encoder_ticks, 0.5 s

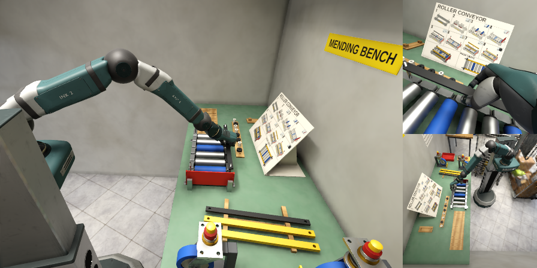R joints 78 62 76 -4 38, 245 -716 99, 42 -16 -89, -30 -95 3, 4, tips 15 33 124, 16 60 125, 6 45 65. Torso joints 750. Base. Camera -521 -399 654, 83 -20 -52, -22 -98 2
2936,2749,2913,2006,2483,4,15,33,124,16,60,125,6,45,65,750,0,0,2048

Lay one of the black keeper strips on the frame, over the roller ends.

2935,2751,2906,2025,2492,0,16,37,123,16,56,124,6,45,65,750,0,0,2048
